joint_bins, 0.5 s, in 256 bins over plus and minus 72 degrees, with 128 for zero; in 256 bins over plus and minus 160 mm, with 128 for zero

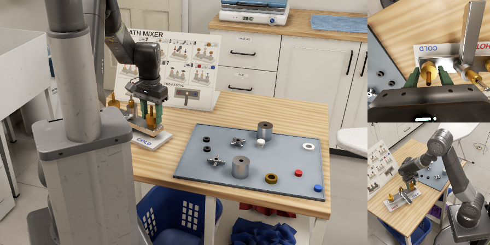R joints 33 39 93 0 47 -155, 412 -311 90, 0 0 -100, 85 52 0, 48. Torso joints 481. Base. Camera -660 67 737, 78 -36 -51, -42 -91 0

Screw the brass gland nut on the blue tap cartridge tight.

128 128 128 128 128 114 112 128 128 128 128
